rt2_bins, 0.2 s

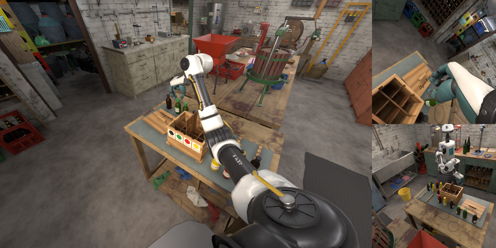R 612 -376 287, 12 -7 -99, 85 52 7, 18, tips 15 30 124, 24 63 125, 6 63 125, -10 40 66, -21 40 59. Base. Head -35 40. Camera 78 -53 663, 60 -43 -67, -57 -82 2

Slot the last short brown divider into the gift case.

0 117 114 121 152 143 123 208 128 128 128 128 128 128 128 128 128 128 128 128 128 128 128 128 128 128 128 128
